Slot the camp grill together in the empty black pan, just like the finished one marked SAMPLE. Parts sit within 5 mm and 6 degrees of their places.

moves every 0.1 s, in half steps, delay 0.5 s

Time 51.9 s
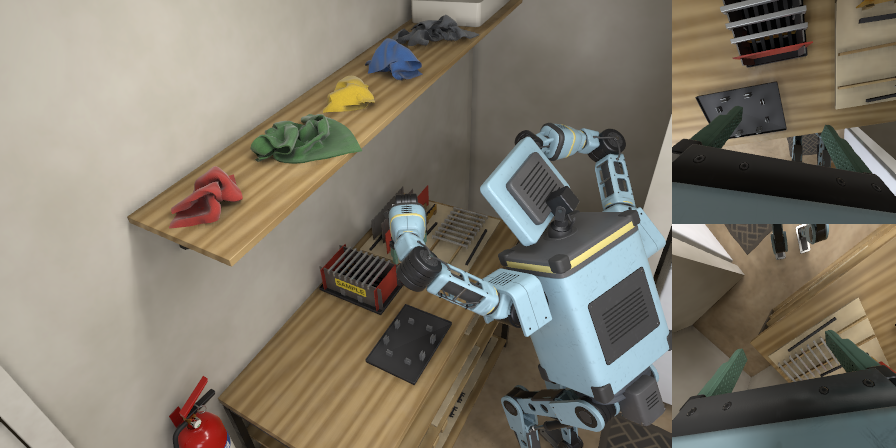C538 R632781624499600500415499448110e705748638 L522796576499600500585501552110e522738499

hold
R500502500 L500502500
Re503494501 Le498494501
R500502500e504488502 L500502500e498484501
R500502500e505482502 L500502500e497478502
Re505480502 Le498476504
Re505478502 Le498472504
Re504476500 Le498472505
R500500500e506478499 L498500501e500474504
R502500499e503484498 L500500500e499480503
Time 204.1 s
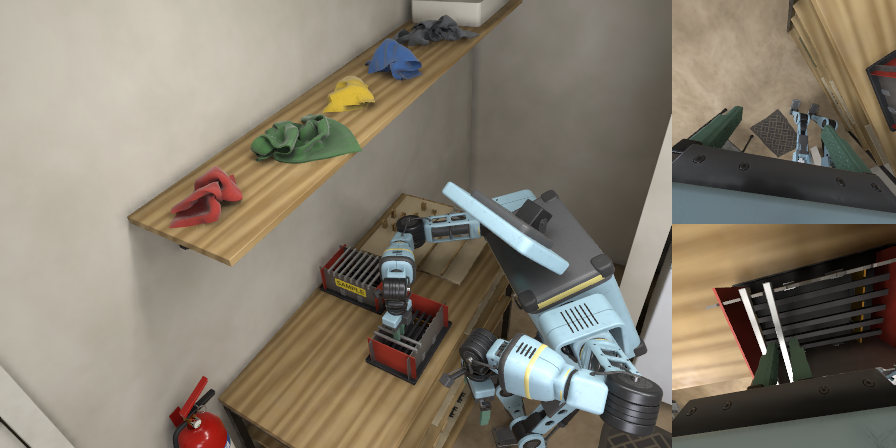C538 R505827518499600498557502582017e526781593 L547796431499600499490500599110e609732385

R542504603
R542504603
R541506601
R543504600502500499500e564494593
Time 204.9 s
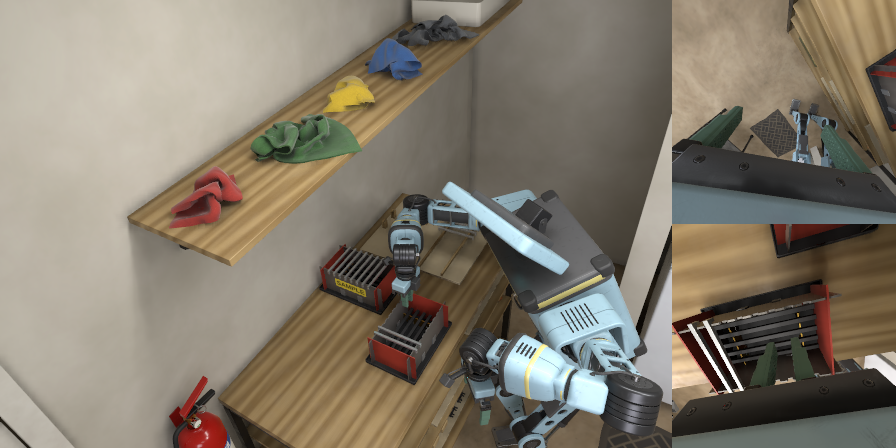C538 R517821550499600498557503582021e540781628 L547796431499600500490500599110e609732385

R546518598
R548520597
R550522596
R549522594
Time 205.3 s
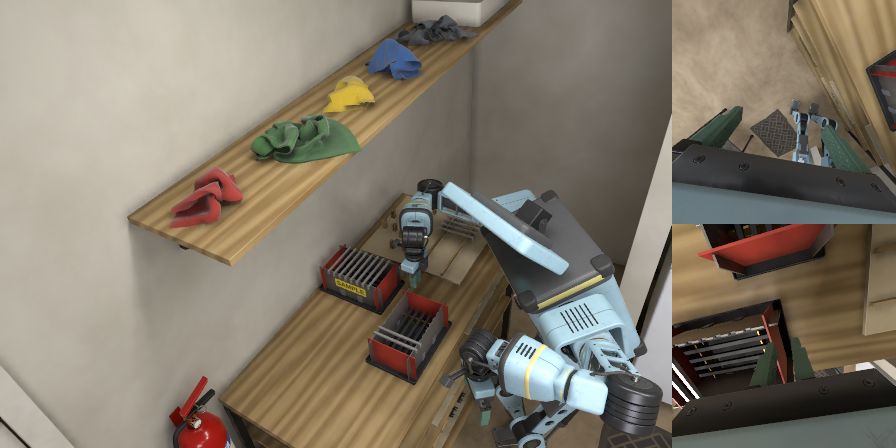C538 R527822573499600498557502582021e558780647 L547796431499600500490500599110e609732385

R549522594503500501500
R551522595
R553522594e630470502
R553520594
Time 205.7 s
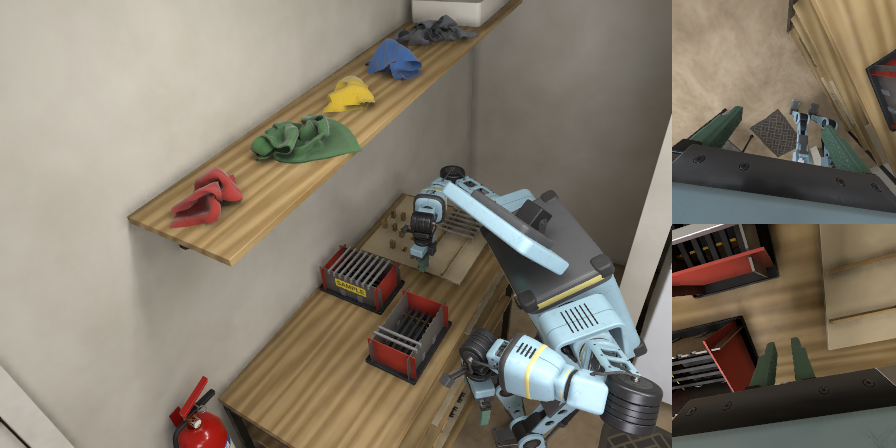C538 R538827594499600498557502582021e585777661 L547796431499600500490500599110e609732385

R551522595
R552522592
R554522591e587480471
R557522592e577486470
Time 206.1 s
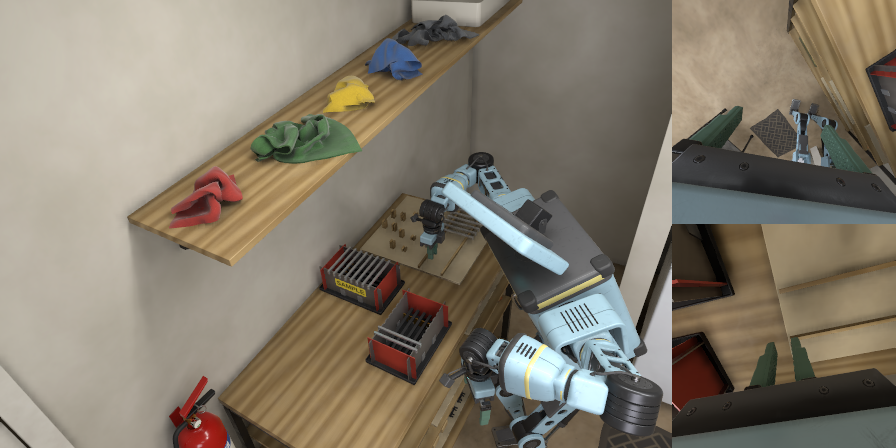C538 R548831613498600499557502582021e607771664 L547796431499600500490500599110e609732385

R556520590e568486471
R555522589e551488473
R553524582e542494476
R542520566e530498483
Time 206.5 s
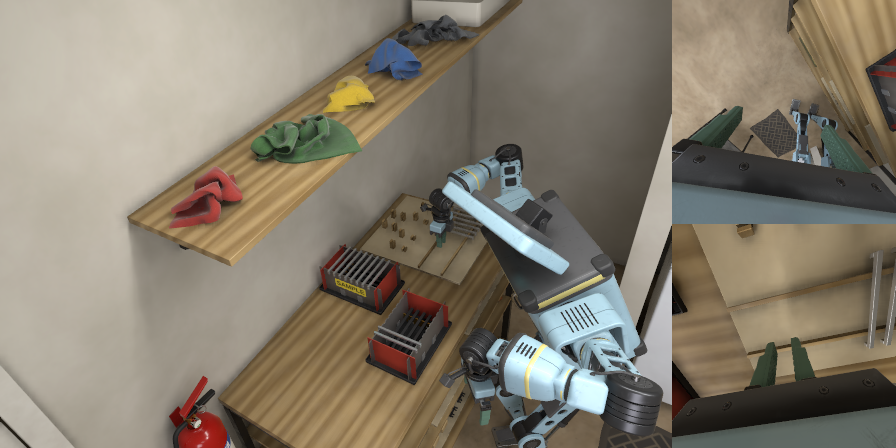C538 R561837636498600500557501582021e636764659 L547796431499600499490500599110e609732385

R530516545
R516510523
hold
hold
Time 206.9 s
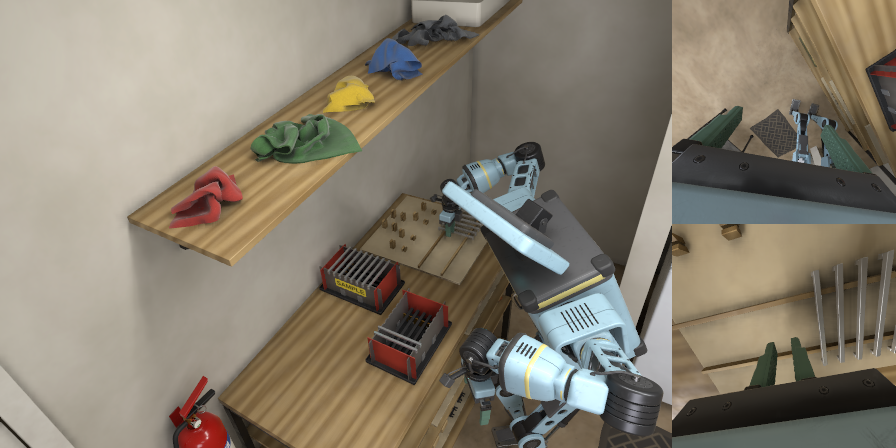C538 R572841654498600500557501582021e646762654 L547796431499600499490500599110e609732385

hold
hold
R497516499
R497530499
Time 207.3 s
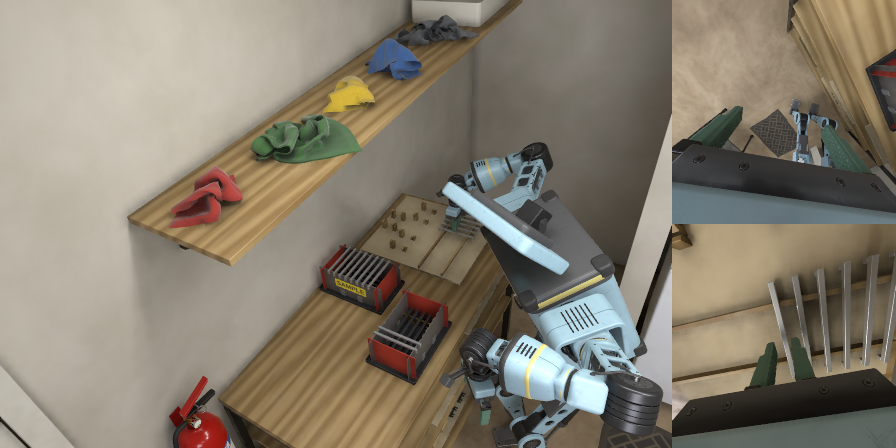C538 R579845665498600500557501582021e651761651 L547796431499600499490500599110e609732385

R500532500499502498500
R500528500
R500516500
R500504500
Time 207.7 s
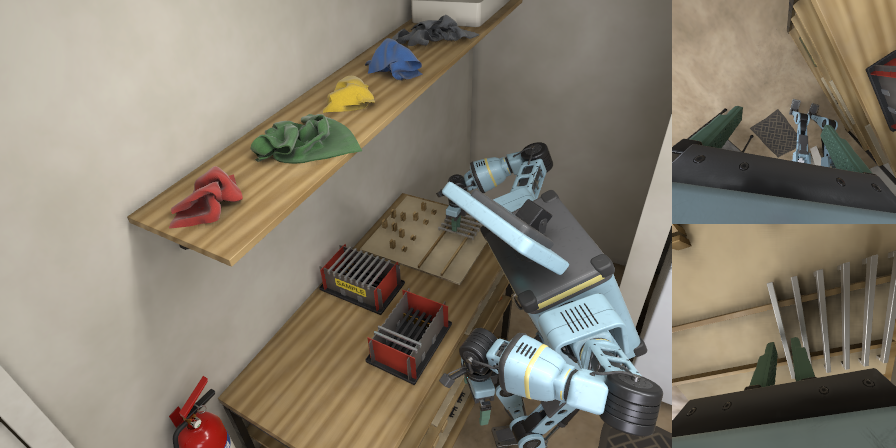C538 R579845665498600500557501582021e651761651 L547796431499600499490500599110e609732385

hold
R500500500500500500479
hold
hold
